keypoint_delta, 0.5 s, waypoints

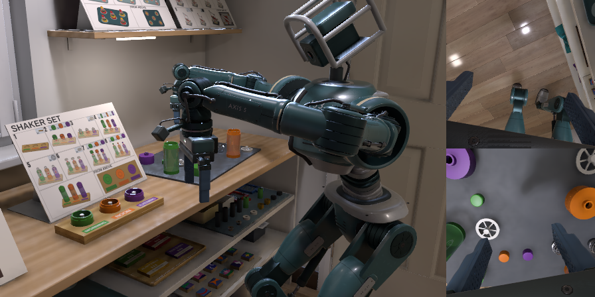R -161 409 1729, 0 100 -1, 28 1 96, 73. L -54 359 925, 0 100 0, -33 0 95, 110. Base. Camera 558, 0 28 96, 100 -1 0

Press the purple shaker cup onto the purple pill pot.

R531500619498500502498500502 L500500500 B500500500
